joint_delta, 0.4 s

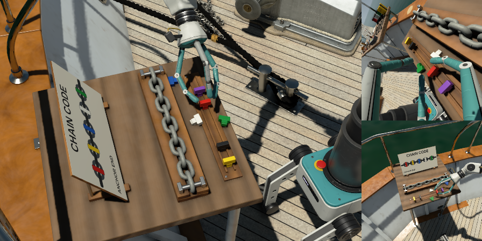R joints 98 69 -104 115 136 -44 109, 520 -121 887, 5 83 -56, 4 -56 -82, 45, tips 0 -29 200, 25 15 200, -25 14 200. Torso joints 286. Base. Camera 882 696 1928, -20 -58 -79, -94 35 -1

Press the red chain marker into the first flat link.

R485503505479529490500501t500500500i501500500m500500500 B500500500
